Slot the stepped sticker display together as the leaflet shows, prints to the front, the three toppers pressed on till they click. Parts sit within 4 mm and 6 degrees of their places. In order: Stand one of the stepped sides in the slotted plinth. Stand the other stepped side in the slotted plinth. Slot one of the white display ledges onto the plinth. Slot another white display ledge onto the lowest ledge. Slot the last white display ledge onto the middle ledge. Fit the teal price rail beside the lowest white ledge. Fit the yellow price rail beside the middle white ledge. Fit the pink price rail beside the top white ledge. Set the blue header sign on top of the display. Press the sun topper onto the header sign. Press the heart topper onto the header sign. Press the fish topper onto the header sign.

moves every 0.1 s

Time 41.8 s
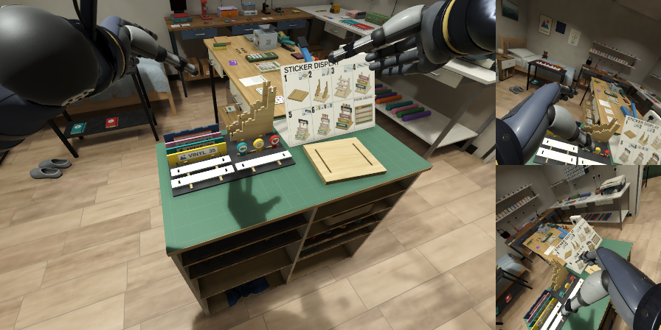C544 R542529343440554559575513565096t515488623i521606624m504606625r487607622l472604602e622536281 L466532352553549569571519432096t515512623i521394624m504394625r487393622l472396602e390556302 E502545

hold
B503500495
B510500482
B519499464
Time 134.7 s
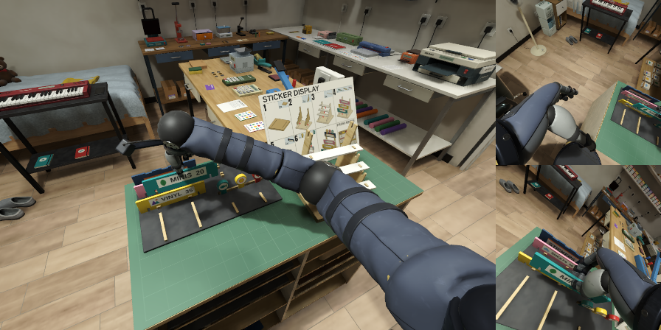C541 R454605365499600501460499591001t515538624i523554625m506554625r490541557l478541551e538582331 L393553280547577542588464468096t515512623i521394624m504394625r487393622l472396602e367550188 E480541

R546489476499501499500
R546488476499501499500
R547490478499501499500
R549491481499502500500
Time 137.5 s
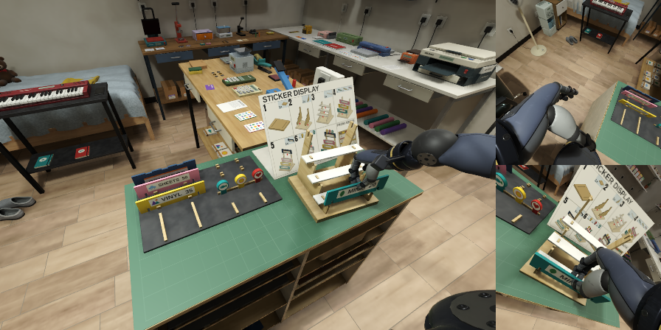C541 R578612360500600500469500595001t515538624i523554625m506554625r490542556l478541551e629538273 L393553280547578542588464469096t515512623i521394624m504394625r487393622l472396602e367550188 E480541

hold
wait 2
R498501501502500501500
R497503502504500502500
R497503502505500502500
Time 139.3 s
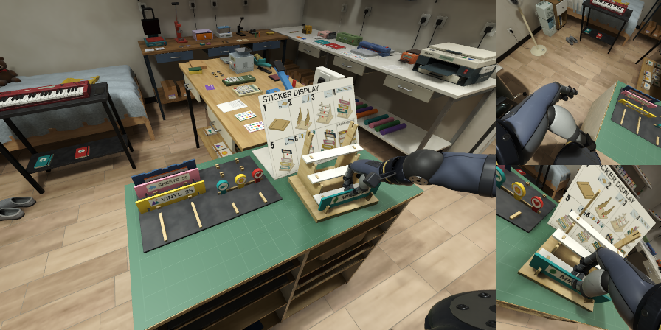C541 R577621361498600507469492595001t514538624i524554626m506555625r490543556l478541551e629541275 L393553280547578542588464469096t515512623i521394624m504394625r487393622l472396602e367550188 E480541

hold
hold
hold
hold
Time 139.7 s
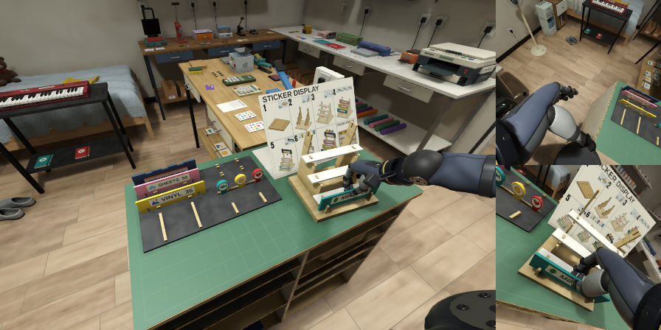C541 R577621361498600507469492595001t514538624i524554626m506555626r490543556l478541551e629541275 L393553280547578542588464469096t515512623i521394624m504394625r487393622l472396602e367550188 E480541

R500505500
R500509500t501509497i499495498m500495498
R500508499t500503499i500498499m500498499
Rt500499500i500501500m500501500
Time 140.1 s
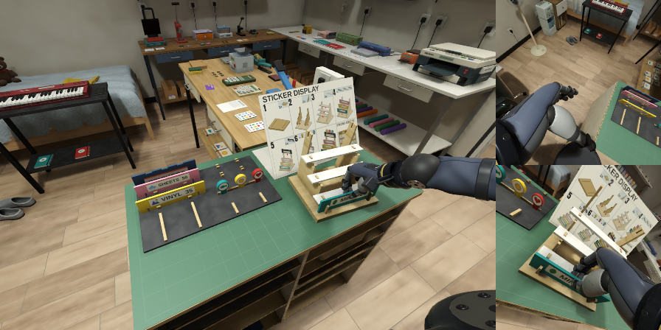C541 R577623361498600507469492595002t515538624i524555625m506555626r490543556l478541551e629543276 L393553280547578542588464469096t515512623i521394624m504394625r487393622l472396602e367550188 E480541

Rt500498500i500502500m500502500
Rt500497500i500504500m500504500
Rt500496500i500505500m500505500
Rt500496500i500505500m500505500r500498504l500499502
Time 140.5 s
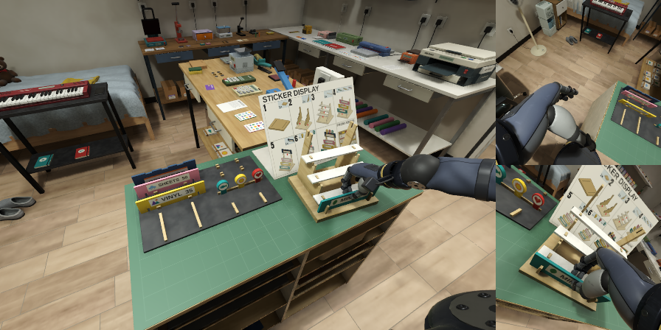C541 R577623361498600507469492595009t514534624i524558625m506559626r490543556l478541551e629543276 L393553280547578542588464469096t515512623i521394624m504394625r487393622l472396602e367550188 E480541

Rl500498505
Rr500498507l500499504
Rt501500500
Rr500500504l500500502
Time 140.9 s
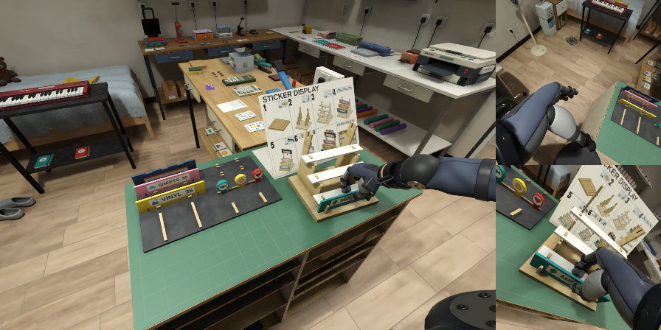C541 R577623361498600507469492595015t515532624i524562625m506562626r490540562l478540556e629543276 L393553280547578542588464469096t515512623i521394624m504394625r487393622l472396602e367550188 E480541

Rr500500502
Rr500500502
Rr500500502l501500502
hold
R500498500
R500487500l500499501
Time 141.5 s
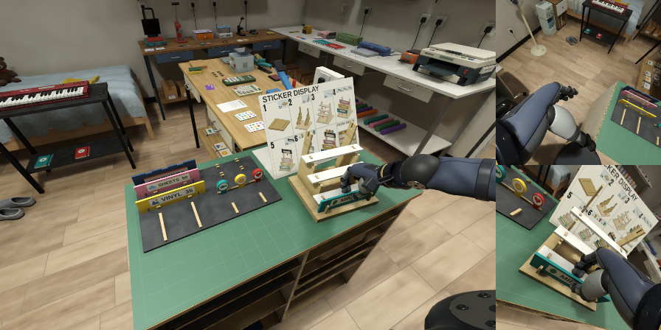C541 R577623361498600507469492595015t515532624i524562625m506562626r490540566l479540559e629542276 L393553280547578542588464469096t515512623i521394624m504394625r487393622l472396602e367550188 E480541

R498476499t500499500i500501500
R486471499500499500500
R472472500
R458483502
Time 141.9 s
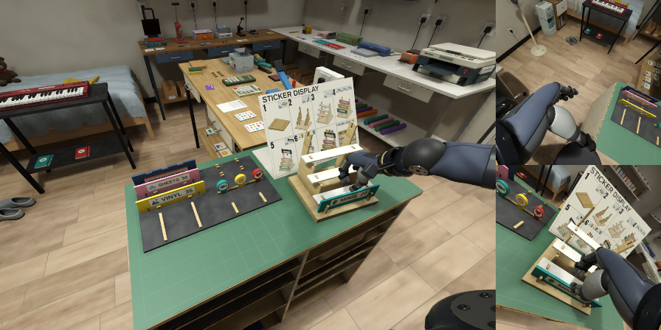C541 R571612361498600507468492595016t515531624i524562625m506562626r490540566l478539559e629541276 L393553280547577542588464469096t515512623i521394624m504394625r487393622l472396602e367550189 E480541

R449494503499499500500
R445499503499498500500
R445499503
R444498503500499500500
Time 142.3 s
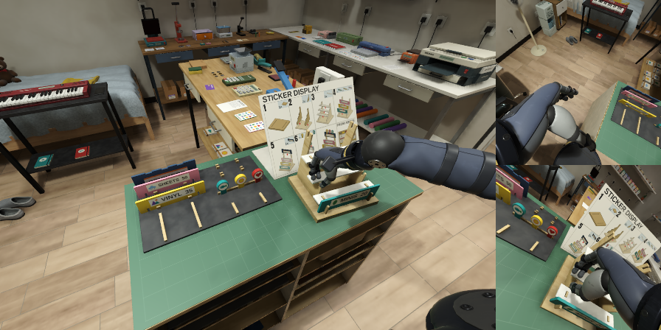C541 R548610362498600506467493594016t515531624i524562625m506562626r490540566l478539559e624561290 L393553280547578542588464469096t515512623i521394624m504394625r487393622l472396602e367550188 E480541

R444498502499499500500
R445498502499499499500
R445499503499498499500e455533540
R445499503e452525537
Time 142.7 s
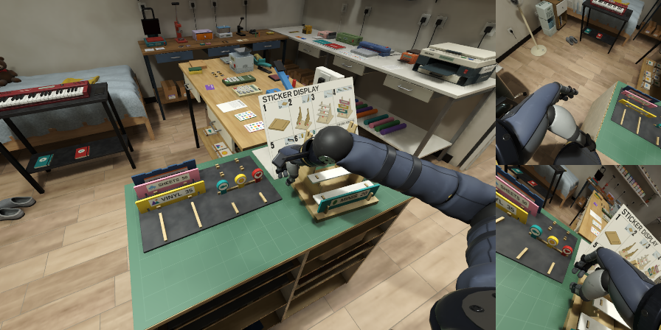C541 R524609363498600505465495593016t515531624i524563625m506562626r490540566l478539559e607580308 L394553280547578542588464469096t515512623i521394624m504394625r487393622l472396602e367550188 E480541

R445498502500499500500e450520533
R444499501500499500500
R444499502499498500500
R445498502
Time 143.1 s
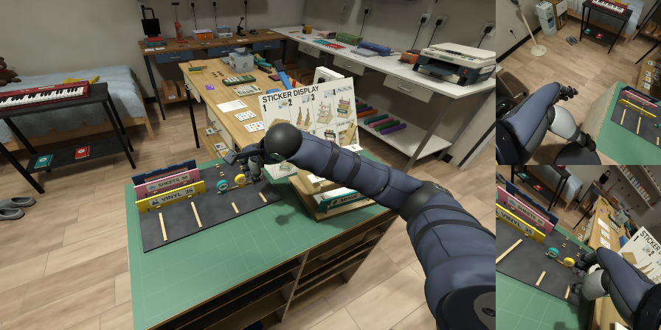C541 R500609364498600504463496593016t515531624i524563625m506562626r490540566l478539559e585587322 L394553280547578542588464469096t515512623i521394624m504394625r487393622l472396602e367550188 E480541

R446498502500499500500
R445499502500499500500
R445499502499498500500
R445498502e449494510
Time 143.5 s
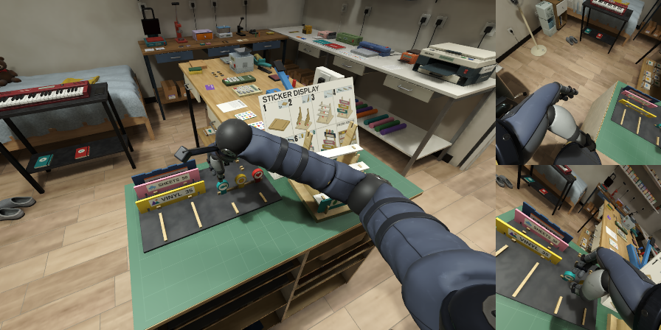C541 R476608365499600502461498592016t515531624i524563625m506562626r490540566l478539559e561589329 L393553280547578542588464469096t515512623i521394624m504394625r487393622l472396602e367550188 E480541

R445498502500499500500
R445498503500499500500
R446500502500498500500
R452511502
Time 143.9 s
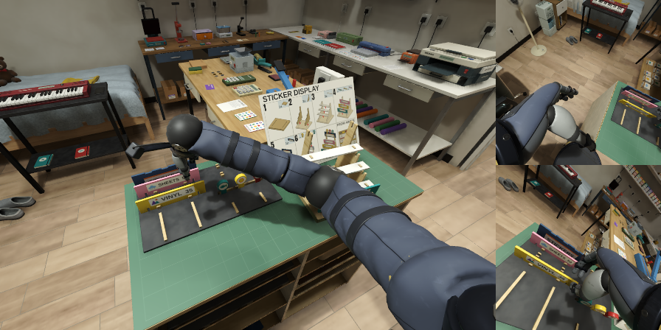C541 R452608367500600501459499591016t515531624i524563625m506562626r490540566l478539559e539585330 L394553280547578542588464469096t515512623i521394624m504394625r487393622l472396602e367550189 E480541

R460521502500499501500
R476525501
R490523501
R499517501
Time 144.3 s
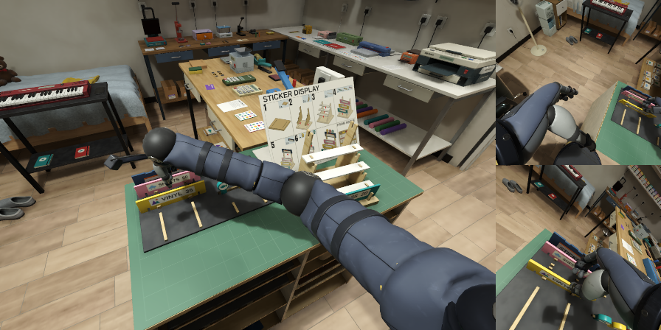C541 R440617367500600501458499591016t515531624i524563625m506562626r490540566l478539559e529587327 L394553280547577542588464469096t515512623i521394624m504394625r487393622l472396602e367550189 E480541

R501510500
R501504499500500500500
hold
R500500500
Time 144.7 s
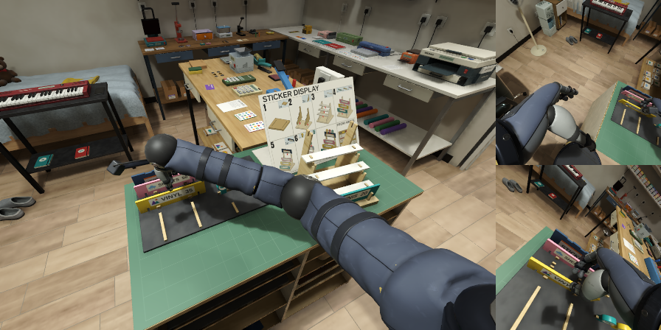C541 R440619367499600501458499591016t515531624i524563625m506562626r490540566l478539559e529588326 L394553280547577542588464469096t515512623i521394624m504394625r487393622l472396602e367550189 E480541

hold
hold
hold
R499507499e500500500
R497514499499500500500e500503498
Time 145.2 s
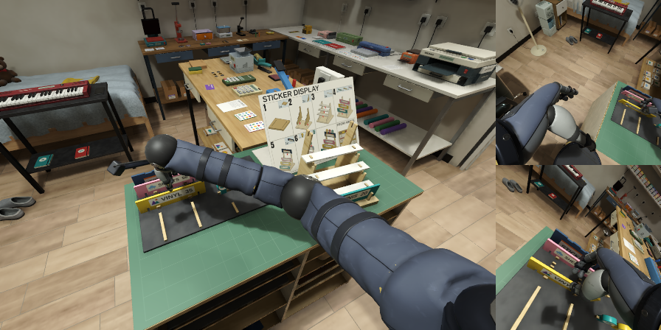C541 R440621367499600501458499591016t515531624i524563625m506562626r490540566l478539559e529588326 L393553280547577542588464469096t515512623i521394624m504394625r487393622l472396602e367550189 E480541

R498517499e500506497
R500515500
R500509500
hold
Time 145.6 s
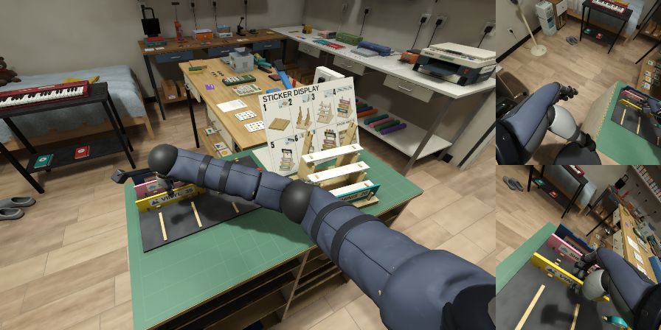C541 R440627367499600500458500591016t515531624i524563625m506562626r490540566l478539559e529590325 L394553280547578542588464469096t515512623i521394624m504394625r487393622l472396602e367550189 E480541

hold
Rt500504500i500495500m500495500
Rt500505500m500494500
Ri500494500m500494500
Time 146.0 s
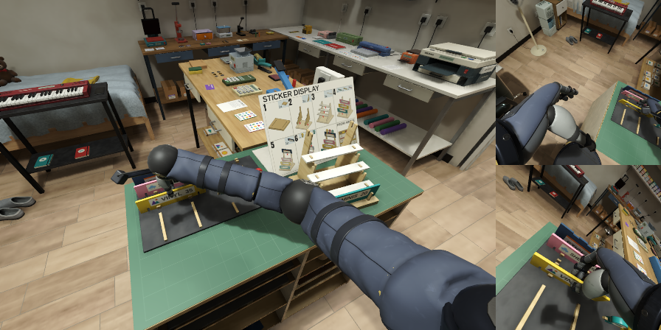C541 R439627367499600500458499591008t515535624i524558626m506557626r490540566l478539559e529590325 L394553280547577542588464469096t515512623i521394624m504394625r487393622l472396602e367550189 E480541

Rt500504500i499494500m500494500
Rt500504500i499494500m500494500
Rt500501500i500494499m500499499
Rt500505498i500498499m500497498
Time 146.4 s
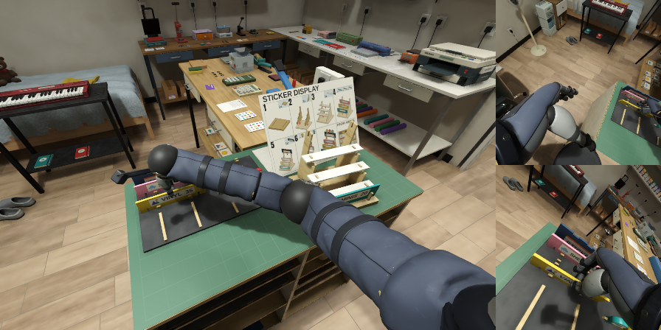C541 R439626367499600500458499591004t515535625i524553626m506554626r490540566l478539559e529590325 L394553280547577542588464469096t515512623i521394624m504394625r487393622l472396602e367550189 E480541

Rt501511496i499497498m500496497r500500497l501501498
Rt502516494i498496497m499494496
Rt501514495i498494497r500500497l501501497
Rm499493497r500500497
Ri499493498l500500498
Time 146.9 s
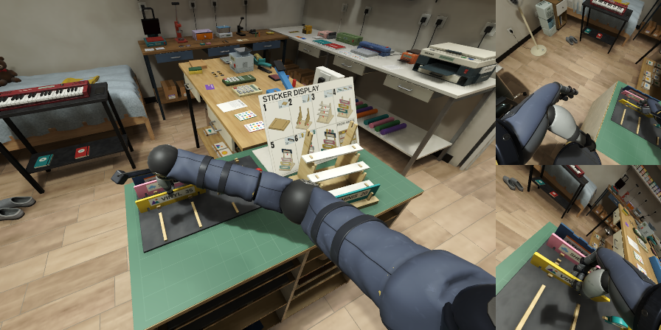C541 R439627367499600500458499591001t515538624i523554625m506554625r490540562l479540556e529590325 L394553280547578542588464469096t515512623i521394624m504394625r487393622l472396602e367550189 E480541

Rt502513496r500500497l500500498
R500498500
R501488500r500500497l500501498
R503477499
